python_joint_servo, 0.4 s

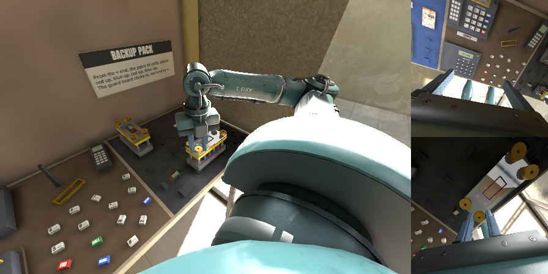R joints 51 85 -42 131 -86 99 -98, 315 -340 102, 0 0 -100, -60 -80 0, 28. L joints 126 25 -103 82 -58 98 -124, 467 104 283, 0 0 -100, 0 -100 0, 110. Torso joints 261. Base. Head -53 39. Camera 81 -68 438, 47 -62 -63, -80 -61 0
right.servo_j([0.898, 1.475, -0.733, 2.287, -1.508, 1.736, -1.711])
right.gripper.move(0.028)
left.servo_j([2.196, 0.430, -1.790, 1.434, -1.020, 1.704, -2.162])
left.gripper.move(0.110)
torso.move(0.261)
base.move(0.000, 0.000, 0.000)
head.move(-0.921, 0.686)

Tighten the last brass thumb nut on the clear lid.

right.servo_j([0.878, 1.476, -0.711, 2.286, -1.506, 1.735, -2.602])
